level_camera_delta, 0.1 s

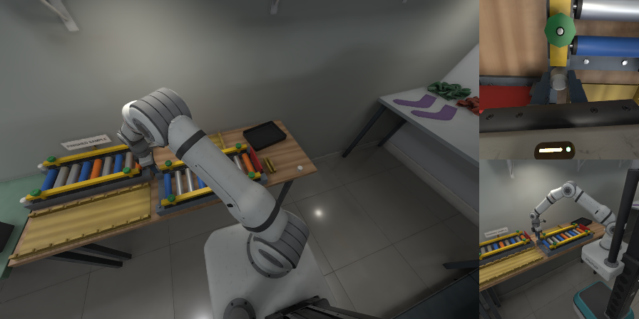R -414 658 452, 0 100 0, 43 0 -90, 25. Base. Camera 740, 0 79 61, 100 0 0

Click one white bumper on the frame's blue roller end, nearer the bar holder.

R500501501500500500489 B500500500
